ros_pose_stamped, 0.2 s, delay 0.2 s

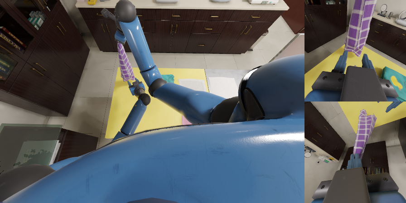R 667 -34 1306, 51 17 -85, -74 59 -32, 2. L 568 -28 1054, 91 15 -38, 16 -99 0, 47. Base. Camera 87 -18 1740, 38 -13 -91, -31 -95 0
right_pose: {position: {x: 0.6672, y: -0.0335, z: 1.3059}, orientation: {x: -0.448, y: 0.850, z: -0.046, w: 0.273}}
right_gripper: {position: 0.0015}
left_pose: {position: {x: 0.5681, y: -0.0280, z: 1.0540}, orientation: {x: -0.828, y: -0.067, z: -0.554, w: 0.045}}
left_gripper: {position: 0.0468}
base: {forward: 0.0000, left: 0.0000, turn_left: 0.000}

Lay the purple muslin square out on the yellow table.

right_pose: {position: {x: 0.6673, y: -0.0335, z: 1.3059}, orientation: {x: -0.448, y: 0.850, z: -0.046, w: 0.273}}
right_gripper: {position: 0.0001}
left_pose: {position: {x: 0.5950, y: -0.0257, z: 1.0430}, orientation: {x: -0.821, y: -0.118, z: -0.553, w: 0.078}}
base: {forward: 0.0000, left: 0.0000, turn_left: 0.001}
